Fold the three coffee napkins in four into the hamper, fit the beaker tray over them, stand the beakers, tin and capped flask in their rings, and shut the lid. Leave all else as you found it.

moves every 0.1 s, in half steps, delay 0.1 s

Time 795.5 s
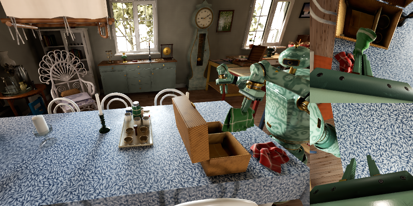C526 R649628549504589454400500491031e698618607 L612599417486599498488500599003e669566368

L460506460
L460506462500502500500
L460506462
L460504460
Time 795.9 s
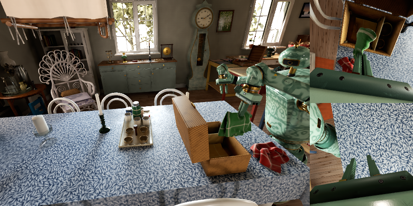C526 R649628549504589454400500491031e698618607 L605600409487599499489500599003e667568369

L460506460500500500500
L460506462
L460506460
L462506462498502500500
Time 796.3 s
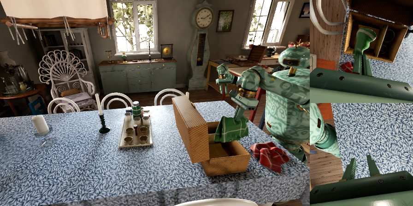C526 R649628549504589454400500491031e698618607 L596602401488599499489500599003e664570371

L473518469500502498500
L483530479500500496500
L489538482500500494500
L489536484500500492500
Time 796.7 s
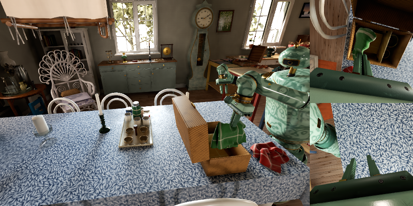C526 R649628549504589454400500491031e698618607 L589606394490599499489500599003e661572373

L489536482502500492500
L489538482502500494500
L493544488500500494500
L500546498500500496500
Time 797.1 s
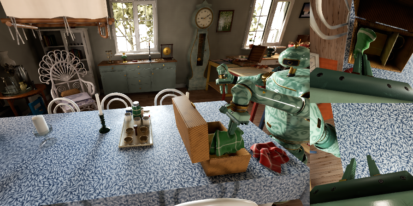C526 R649628549504589454400500491031e698618607 L586616390496600500490500599003e657577375

L502548502500500496500
L502546500502500496500
L500530498
L500510498500500500500
